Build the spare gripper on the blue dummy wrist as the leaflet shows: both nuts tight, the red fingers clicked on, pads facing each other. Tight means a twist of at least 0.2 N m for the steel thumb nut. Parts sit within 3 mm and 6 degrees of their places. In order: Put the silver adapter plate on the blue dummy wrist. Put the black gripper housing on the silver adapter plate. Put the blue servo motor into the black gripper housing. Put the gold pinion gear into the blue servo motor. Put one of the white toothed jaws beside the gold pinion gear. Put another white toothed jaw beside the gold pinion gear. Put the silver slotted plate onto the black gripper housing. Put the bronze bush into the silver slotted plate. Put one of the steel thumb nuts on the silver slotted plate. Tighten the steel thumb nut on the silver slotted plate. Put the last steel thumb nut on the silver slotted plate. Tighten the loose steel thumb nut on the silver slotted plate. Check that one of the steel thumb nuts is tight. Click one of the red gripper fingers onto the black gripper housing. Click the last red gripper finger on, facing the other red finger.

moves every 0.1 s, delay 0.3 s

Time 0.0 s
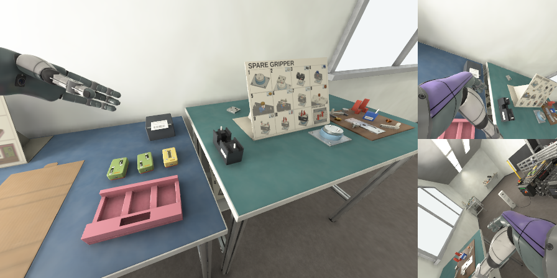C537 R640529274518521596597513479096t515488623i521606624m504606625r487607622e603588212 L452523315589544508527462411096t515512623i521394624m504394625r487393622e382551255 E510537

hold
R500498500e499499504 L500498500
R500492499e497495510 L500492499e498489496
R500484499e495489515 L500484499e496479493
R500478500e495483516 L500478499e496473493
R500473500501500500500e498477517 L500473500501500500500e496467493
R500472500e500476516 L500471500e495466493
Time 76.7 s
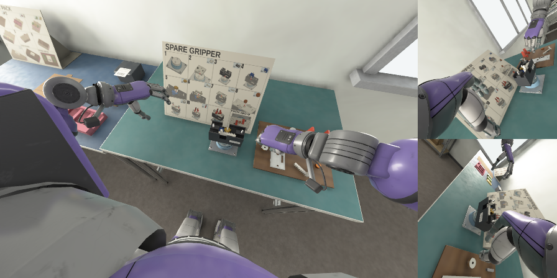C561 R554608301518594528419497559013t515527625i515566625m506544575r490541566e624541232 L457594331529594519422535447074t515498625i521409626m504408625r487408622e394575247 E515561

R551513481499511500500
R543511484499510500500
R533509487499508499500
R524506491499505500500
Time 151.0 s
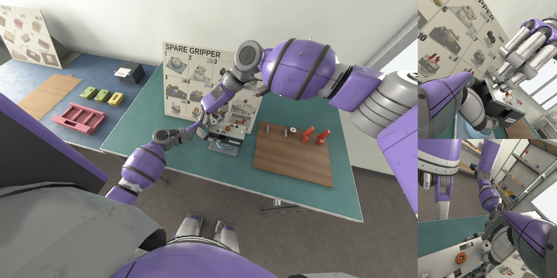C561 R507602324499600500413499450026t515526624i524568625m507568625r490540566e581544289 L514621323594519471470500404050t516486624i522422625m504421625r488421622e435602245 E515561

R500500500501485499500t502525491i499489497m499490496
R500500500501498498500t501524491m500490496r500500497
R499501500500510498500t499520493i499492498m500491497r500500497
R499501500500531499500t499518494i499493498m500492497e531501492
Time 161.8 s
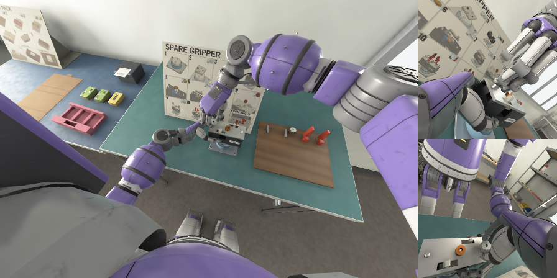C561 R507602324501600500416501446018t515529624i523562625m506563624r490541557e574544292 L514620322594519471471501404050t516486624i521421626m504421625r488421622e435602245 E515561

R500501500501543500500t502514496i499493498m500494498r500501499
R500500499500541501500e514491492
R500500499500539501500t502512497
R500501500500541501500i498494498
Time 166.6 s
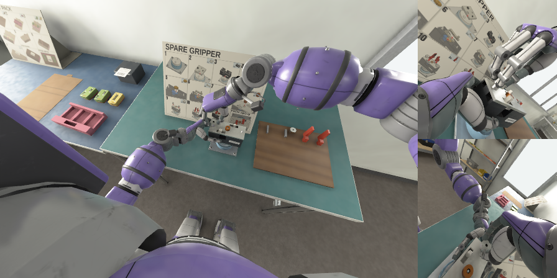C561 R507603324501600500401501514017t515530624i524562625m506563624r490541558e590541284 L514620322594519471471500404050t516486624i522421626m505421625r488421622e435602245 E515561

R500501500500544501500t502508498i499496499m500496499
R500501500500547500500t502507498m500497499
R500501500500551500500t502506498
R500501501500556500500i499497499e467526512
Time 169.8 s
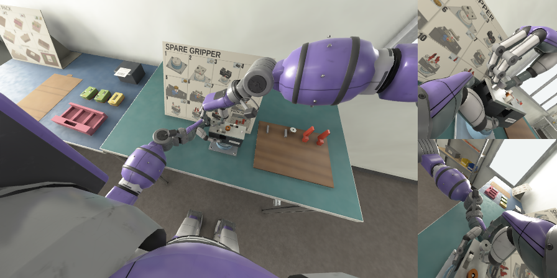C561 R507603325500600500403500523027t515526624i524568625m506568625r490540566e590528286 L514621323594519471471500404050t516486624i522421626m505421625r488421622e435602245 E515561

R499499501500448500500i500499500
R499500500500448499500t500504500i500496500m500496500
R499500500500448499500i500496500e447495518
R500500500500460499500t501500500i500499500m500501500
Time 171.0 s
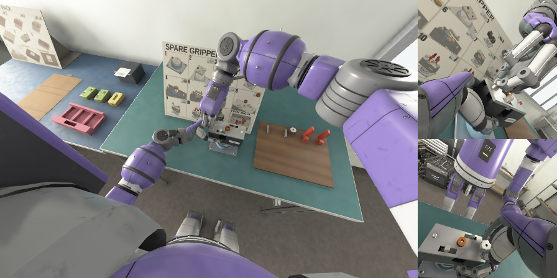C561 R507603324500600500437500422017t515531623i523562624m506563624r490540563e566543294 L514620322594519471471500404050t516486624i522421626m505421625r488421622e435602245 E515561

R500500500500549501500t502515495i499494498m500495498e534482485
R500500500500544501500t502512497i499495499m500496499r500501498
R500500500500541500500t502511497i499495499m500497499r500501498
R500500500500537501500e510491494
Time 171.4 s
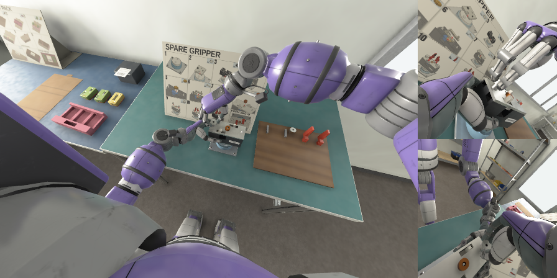C561 R507603324501600500401501489017t515531623i523562625m506563624r490540559e585542287 L514621323594519471471500404050t516486624i522421626m505421625r488421622e435602245 E515561

R500500499500537501500t502509498i499496499r500501499
R500501500500539500500m500497499
R500501500500542500500t502508498r499502499
R500500501500547500500
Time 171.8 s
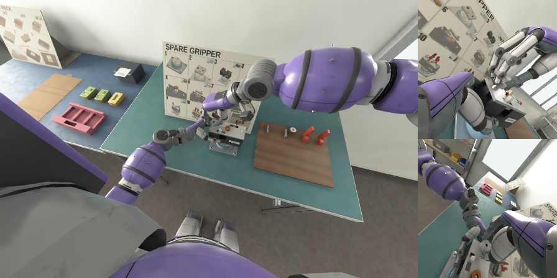C561 R507603324500600500410500545018t515530624i524563625m506564624r490541557e593534284 L514621323594519471471500404050t516486624i522421626m505421625r488421622e435602245 E515561

R500500501500552500500 Lt501463490i498521496
R500501501500556500500
R500500501500559500500e457524516
R500500501500559499500t502505499i499497499m500497499
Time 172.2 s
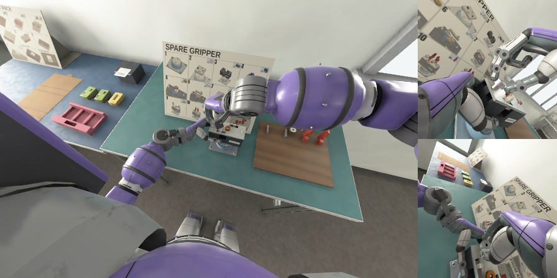C561 R507603324500600500453500588018t515530624i524563625m506564624r489543556e592542283 L514621323594519471471500404050t516486624i522421626m505421625r488421622e435602245 E515561

R500501501500558498500t500501500i500499500m500499500e447517514
R501500500499552498500t500499500i500501500m500501500e452512510
R501500499499535499500i500502500m500502500
R501501499499510499500t501499500i500503500m500503500e490499503
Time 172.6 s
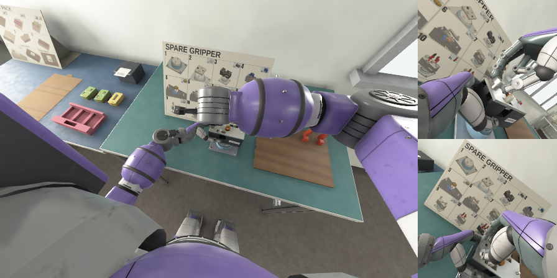C561 R506603325498600500533500595019t515530624i523563625m506564624r489544555e576552288 L514620322594519471470500404050t516486624i521421626m504421625r488421622e435602245 E515561

R501500499500481499500
R501500500500459499500t500499500
R501500500500449499500m500499500e544478493
R501500500500447499500t500499500i500501500m500499500r500498504
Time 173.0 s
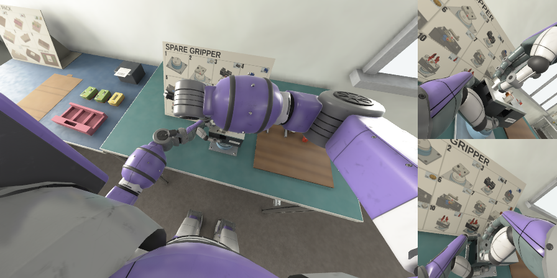C561 R506603325499600500564500577023t515528624i524566625m506567625r489544555e564555291 L514620322594519471470501404050t516486624i521421626m504421625r488421622e435602245 E515561

R500500500499447500500t500499500m500500501r501497506e543478487
R500501499499447500500t500499500i500501500m500501500r501498506
R501500500500447501500t500499500i500501500m500501500r500499505e532476487
R501500500500448501500r500500504
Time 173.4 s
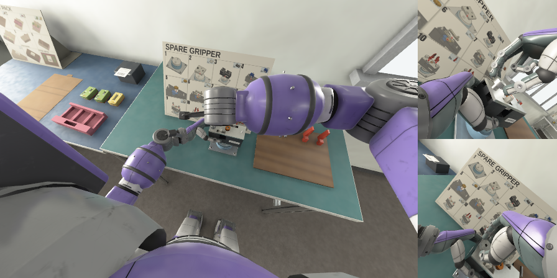C561 R507603325501600500498500600024t515527624i524567625m506567625r489542558e579547288 L514621323594519471470501404050t516486624i521421626m504421625r488421622e435602245 E515561

R501499501500456501500
R501499501499460501500r500500502
R501499502499464500500
R500499503500466500500
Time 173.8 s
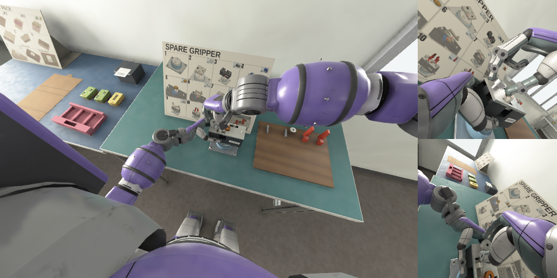C561 R506603324501600500432500573026t515526624i524568625m506568625r490541564e592537284 L514620322594519471471501404050t516486624i521421626m504421625r488421622e435602245 E515561

R500500502500467501500e495517501
R499500501500464501500e494538499
R500500500500457500500e483541503
R500501500500451500500
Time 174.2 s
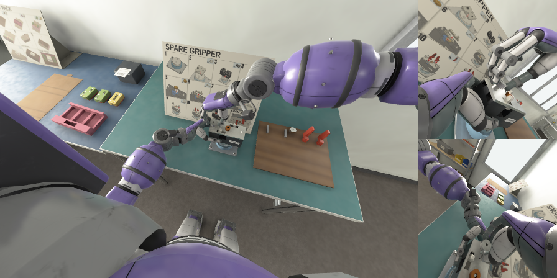C561 R507603324501600500405501530026t515526624i524568625m506568625r490541566e591529285 L514620322594519471471501404050t516486624i521421626m504421625r488421622e435602245 E515561

R500500501500448500500
R499501500500447500500t500503500i500496500m500497500
R499500500500447500500t500504500i500498500m500499500e449496520
R500500500500453499500t501513497i499493498m500494498r500500498
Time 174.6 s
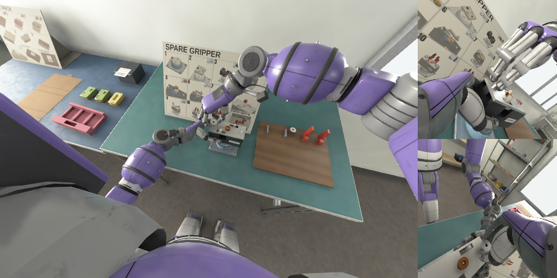C561 R507603325500600500405500468026t515526624i524568625m506568625r490541566e585543287 L514621323594519471470501404050t516486624i521421626m504421625r488421622e435602245 E515561

R500499501501469499500t502523492i499490496m500490496r500500497
R499500501501485499500t502526490i499489496m500489495r500500497
R500500500501494498500t500524492i499491498m500491497r500500497
Rt499522492r500500497
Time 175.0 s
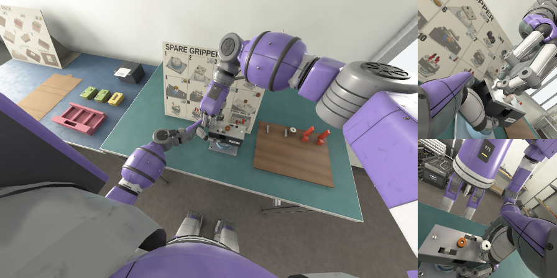C561 R507603324499600499448499415019t517529624i523563624m506564624r490541565e566544294 L514620322594519471471501404050t516486624i521422626m504421625r488422622e435602245 E515561

Rt498521492i499493498
Rt498519493i499494498m499493497r500501497
R499500500500501499500t497513496i499497499m500496498
R499500500500504499500t497511497i499498500m500496499r500501497
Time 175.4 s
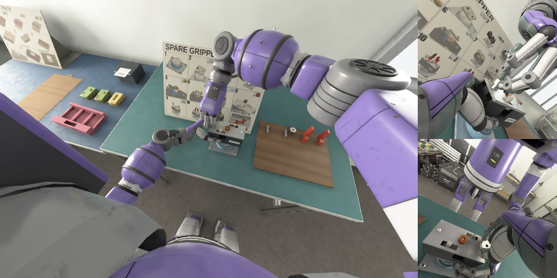C561 R507603324499600500455499411016t518531624i524561624m506563624r490541561e562543295 L514620322594519471471501404050t516486624i521422626m504421625r488422622e435602245 E515561

R499501501501512500500t497510497i499499499m500497499
R499501501501531500500t497510497i500499499r500501498e533502492
R500501500501549499500t498508498i500499500m500497499
R501500500500556500500t500508498i500499500r500501499 L501502500
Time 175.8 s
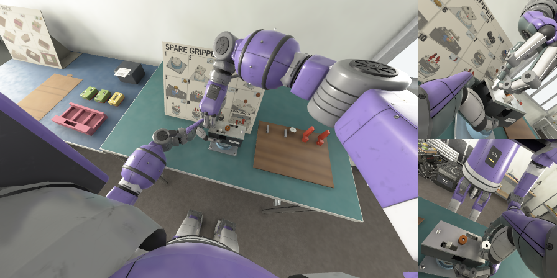C561 R507603324500600499451499413018t517530624i523562625m506564624r490542557e562543295 L514620322594519471471501404050t516486624i521422626m504421625r488422622e435602245 E515561

R500500501500556501500t501511497i499497499m500495498e548496479
R500500501500551501500t501512497m500494498
R500500501500548500500t501513496i499496499m500493498
R500500501500544500500t501514496i499495499 Lt500463490
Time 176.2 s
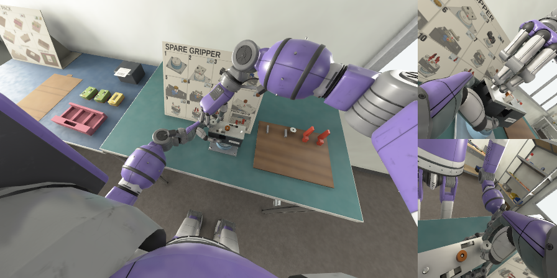C561 R507603324500600500407500462018t515530624i524562625m506565625r490543556e579544290 L514620322594519471471501404050t516486624i521421626m504421625r488422622e435602245 E515561

R500500501500541501500m499492497e514490492
R500500500500539501500
R500501500500540501500t501512497
R500501501500544500500
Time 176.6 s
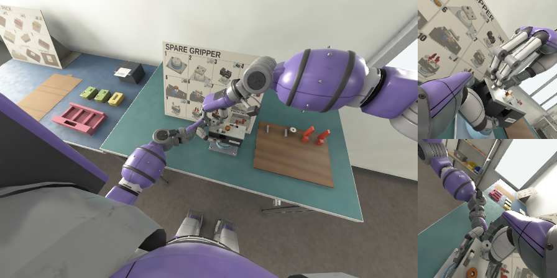C561 R507603324501600500404501528017t515531624i523562625m507565625r490543556e592539284 L514620323594519471470500404050t516486624i521421626m504421625r488422622e435602246 E515561

R500500502500548500500t501510497i500496499m500493498
R501500501500553500500
R501501501500557500500t501509497
R501501501500559499500t501508498i499497499m500494498e457524515
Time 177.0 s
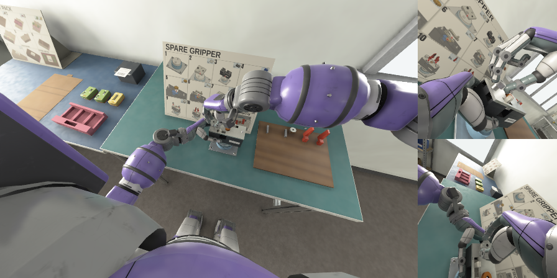C561 R506603324500600500436500577017t515531624i523562625m506565625r490543556e594542282 L514621323594519471470501404050t516486624i521421626m504421625r488422622e435602246 E515561

R501501501500560499500t500506499m500496499
R501501501500558499500t500502500i500499500m500499500e447518514
R501501500500553499500t499500500i500501500m500501500e452508513
R500500499500536499500t499500499i500502500m500502500e468497511
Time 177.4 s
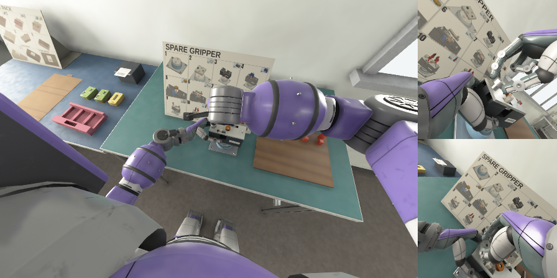C561 R506603325499600500511500599018t517531624i524562625m506565625r490543556e582553285 L514621323594519471470501404050t516486624i521421626m504421625r488422622e435602246 E515561

R500500499500513499500t500499500i500502500m500503500e488489507
R501500500500482499500t500499500i500502500
R501500500499460499500
R501500500499449500500e544478494
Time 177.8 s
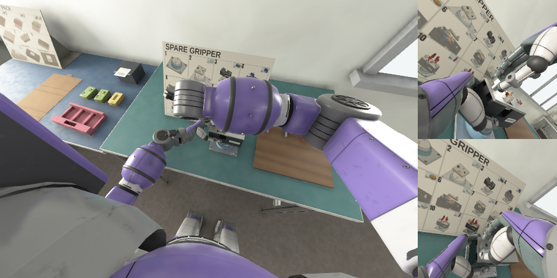C561 R506603324499600501568500574021t516529624i524565625m506566625r490543556e564557290 L514620322594519471470501404050t516486624i521421626m504421625r488422622e435602245 E515561

R500500500500446500500
R500500500500447501500t500499500i500501500r500498504
R500500500500447501500e539478485
R500499500500447501500r500499505
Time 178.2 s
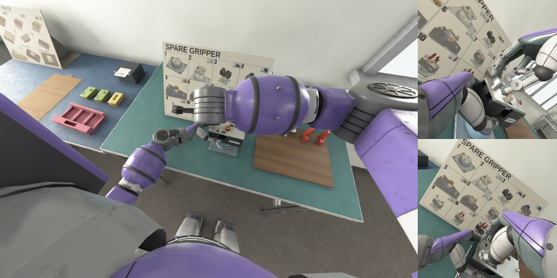C561 R507603325500600500519500598024t516528624i524566625m506568625r490543556e574550290 L514620322594519471471500404050t516486624i521421626m504421625r488422622e435602245 E515561

R500499499500449501500t499499500r500499505
R500499500500453501500t499499500r500499505
R500499501500459501500t499499500i500501500
R500499501500464501500t500499500r500500502
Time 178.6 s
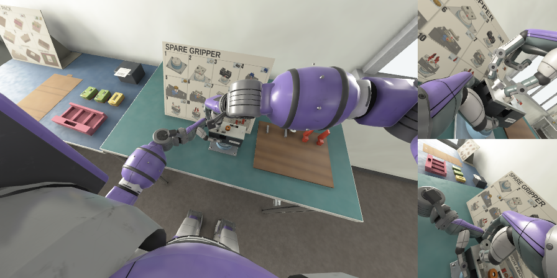C561 R507603324501600500447501585025t516527624i524567625m506568625r490541561e590541285 L514620323594519471471501404050t516486624i521421626m504421625r488422622e435602245 E515561

R500499502500465501500
R499498503500467501500r500500501e495511502
R498499502500465501500e493534500
R499500500500458500500e484540503
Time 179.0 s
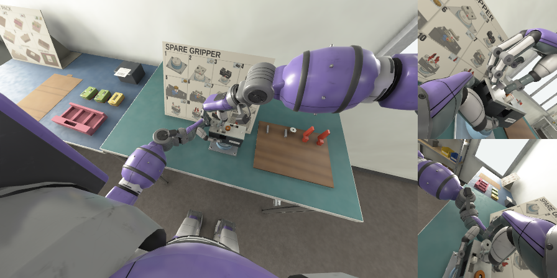C561 R507603324501600500409501542027t515526624i524568625m506568625r490540565e592531284 L514620323594519471471501404050t516486624i521421626m504421625r488422622e435602245 E515561

R500501500500451500500
R500500500500449500500
R500500500500448500500t500503500i500497500m500497500
R500500501500446500500t500505500i500496500m500495500e449497520
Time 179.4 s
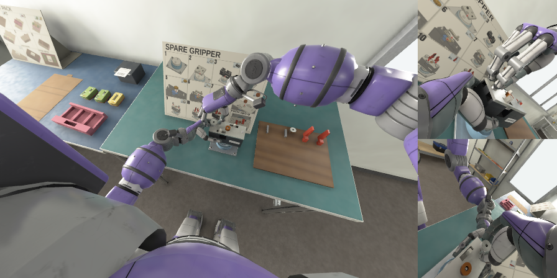C561 R507603324500600500401500487027t515526624i524568625m506568625r490540566e588541286 L514620323594519471471501404050t516486624i521421626m504421625r488422622e435602245 E515561

R499500501500452499500i500496500m500495500
R499500501500467499500t500499500i500496500m500496500
R500500500501484499500t500507498i499498499m500498499
R501501501501497499500t500519494i499494498m500493497r500500497
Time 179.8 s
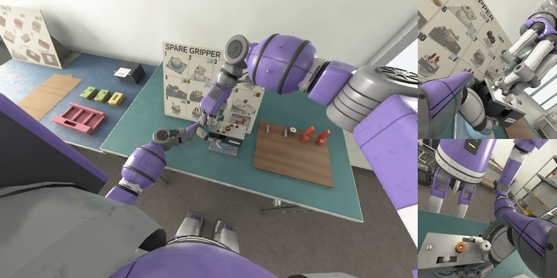C561 R507603324499600500436499424022t515528625i524565625m506565625r490540566e571544292 L514620322594519471471500404050t516486624i521421626m504421625r488422622e435602245 E515561

R500501501501508499500t502530489i498489496m499489494
R500500500500525499500i498489496m499488494r500500497
R500500500500539499500t501528489i498488496m499487494r500500497e539501489
R500500500500547500500
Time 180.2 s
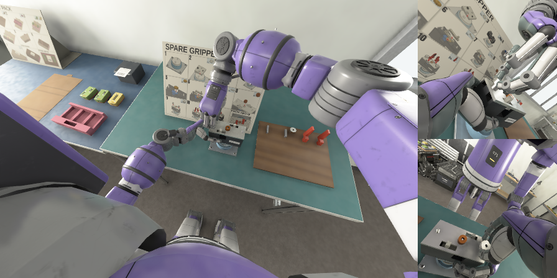C561 R507603324499600500452499412018t517529624i524562624m506562625r490540564e562543295 L514620322594519471471501404050t516486624i521421626m504421625r488422622e435602245 E515561

R500500500500548500500r500500497
R500500501500549501500t501527490r500501497e541495481
R500500501500548501500t501525491i498490497
R501500501500545501500t501524491i498491497m501488495r500501498
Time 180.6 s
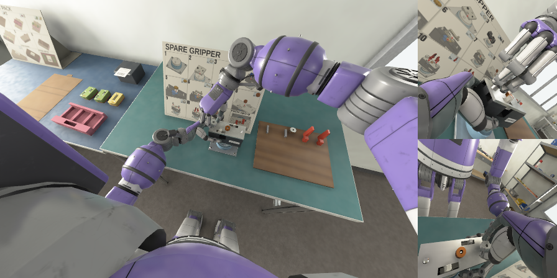C561 R507603324501600500413501451016t517530624i523561624m505562624r490540561e576544291 L514620322594519471471501404050t516486624i521421626m504421625r488422622e435602245 E515561

R500500501500541501500t500522492m501489495r500501498
R500500500500540500500t501521493i499492497m500489496e514493493
R500500499500539500500t501520494m499489496r500501499e509514490 Lt499463490
R500500500500536501500t503518494i499493498r500501499e505525490
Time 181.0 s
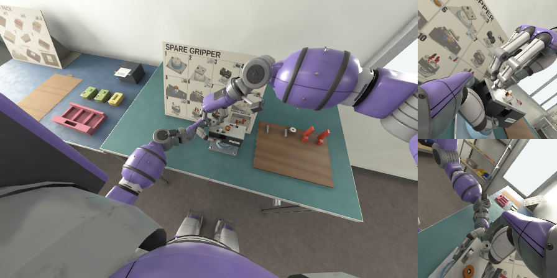C561 R507603325500600500401500515016t516531624i523561625m506563625r490541557e590541284 L514621323594519471471501404050t516486624i521421626m504421625r488421622e435602246 E515561

R501500502500525501500i499495498
R501500502500513500500t507517495
hold
R500500501500502500500t507518494i498493498
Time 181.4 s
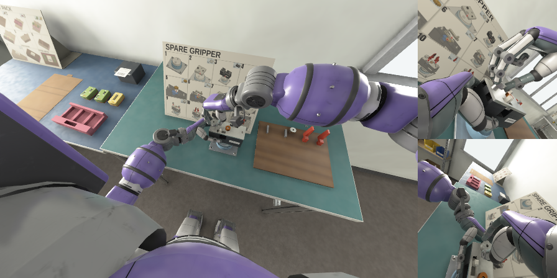C561 R506603324500600500422500562016t512531624i524561624m506564625r490543556e594544281 L514620323594519471470500404050t515486624i521421626m504421625r488421622e435602246 E515561

hold
hold
R500500500500493499500t505513497i499495499m500492497
R500500500500487499500t501503499i500499499m500498499
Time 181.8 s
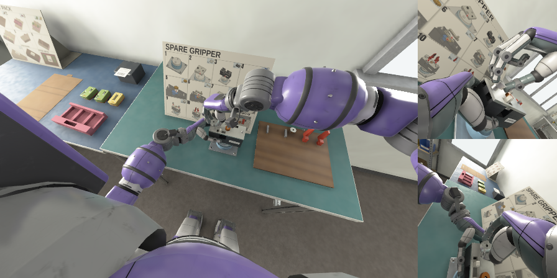C561 R506603324499600500426500568017t513531624i524561624m506564625r490543556e594546280 L514620323594519471470500405050t515486624i521421626m504421625r488421622e435602246 E515561

R500500501500485500500t500499500i500501500m500501500
R501500500500487501500t499499500i500501500m500502500
R501500500500488500500t499499500i500502500m500502500
R500500500500492500500t499501500i500500499m500500499
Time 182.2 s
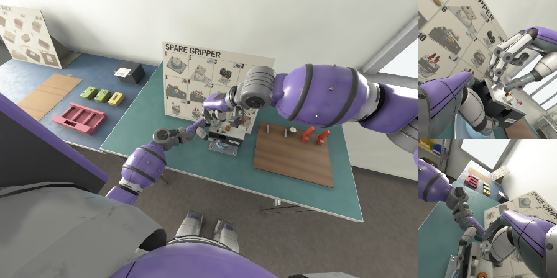C561 R507603324500600500419500558019t514529624i524562625m506564625r490543556e594545281 L514620323594519471470500405050t515486624i521421626m504421625r488421622e435602246 E515561

R500501501499508500500t500497500i500503500m500504500
R501502501499523500500t502501500i500500501m500497500r500497511
R500501501500521500500i500494501m500492500
Rt502506499i499500500m500498499r500499508
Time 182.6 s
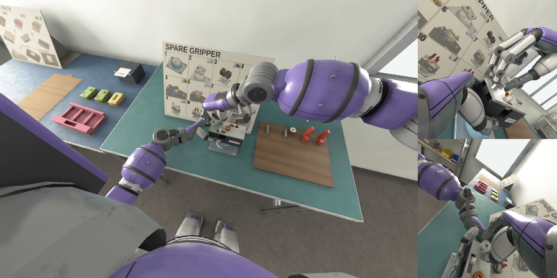C561 R507603324500600500412500547022t513528624i524564624m506566625r490543556e594543281 L514620323594519471470500404050t515486624i521421626m504421625r488421622e435602246 E515561

Rt502517495i499495498m500495497r500501500
Rt503527490i498491496m500491494r500500497
R500500500500501500500t503528489i498488496m499488495r500500497
Ri498488496m499488495r500500497
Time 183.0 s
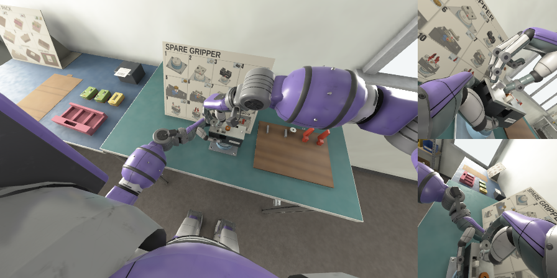C561 R507603325500600500425500566020t515529624i524564625m506564625r490540566e594545280 L514620323594519471470500404050t515486624i521421626m504421625r488421622e435602245 E515561

Rt503527490r500500497
R500499501500502500500
R500499501500508500500r500501497
R500500502500515500500
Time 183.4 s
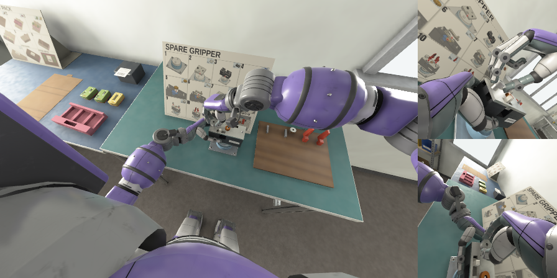C561 R507604325500600500425500566016t514532624i523563625m505563624r490541562e594546280 L514620323594519471470500404050t515486624i521421626m504421625r488421622e435602246 E515561

R500500502501520500500
R500500502501521500500t505527489r500501498e494508502
R501499502500514500500
R501499502500506500500
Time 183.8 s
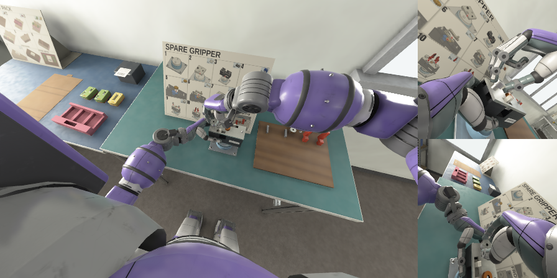C561 R507604325500600500435500576016t512532624i523563625m505564624r490541559e593547280 L514620323594519471470500404050t515486624i521421626m504421625r488421622e435602246 E515561

Rt508527489r500501499
hold
R501500502500501500500
R501500502500506500500
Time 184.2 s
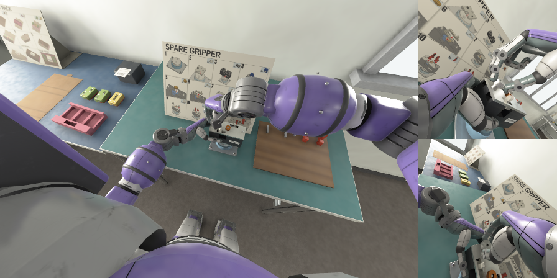C561 R507603325500600500448500586016t511532624i523562625m506564625r490542557e592549281 L514620323594519471470500405050t515486624i521421626m504421625r488421622e435602246 E515561

R501500502500511500500
R501500502500509499500t509527489m500487495
hold
hold
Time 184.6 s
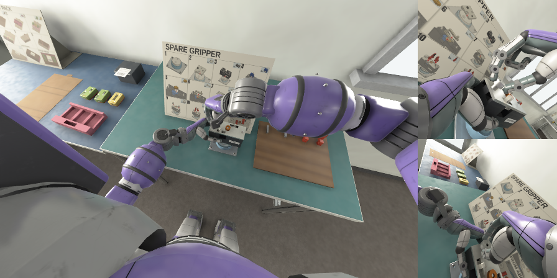C561 R507603325499600500453500588016t511532624i523562625m506564625r490543556e591550281 L514620323594519471470500405050t515486624i521421626m504421625r488421622e435602246 E515561

R502500502501507500500
R502500502500512500500
R501500502500509500500t510528489m499487494
hold
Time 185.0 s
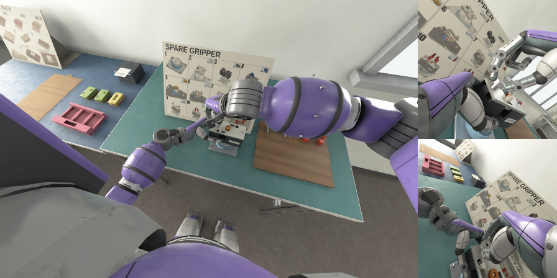C561 R507603325500600500458500591016t512532624i524562625m506564625r490543556e590551281 L514620323594519471470500405050t515486624i521421626m504421625r488421622e435602246 E515561

hold
R502500502500507500500
R502500502500512500500
R502500502500510499500
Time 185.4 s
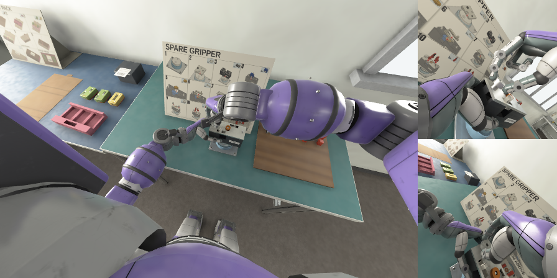C561 R507603325499600500466500594016t512532624i524562625m506564625r490543556e589553281 L514620323594519471470500405050t515486624i521421626m504421625r488421622e435602246 E515561

hold
Rt511528488
hold
R502500501500502500500 Lt501464490m499511498
